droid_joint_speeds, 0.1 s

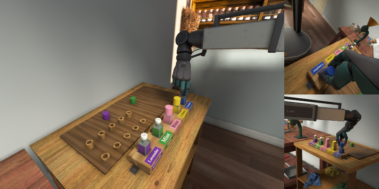R joints 20 84 177 23 -101 -123, 623 -145 99, 1 -14 -99, -26 95 -14, 23, tips 15 28 122, 24 66 123, 6 66 122, -8 28 64, -17 31 56. Torso joints 684. Camera 498 428 367, 47 -75 -46, -85 -52 -2

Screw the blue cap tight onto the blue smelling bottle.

[0.11, -0.02, -0.145, 0.21, 0.91, 1.76, 0.92, 0.000, 0.000, 0.000, 0.000, 0.000, 0.000, 0.000, 0.000, 0.000, 0.000, 0.000, 0.000, 0.000, 0.000, 0.000, 0.000]
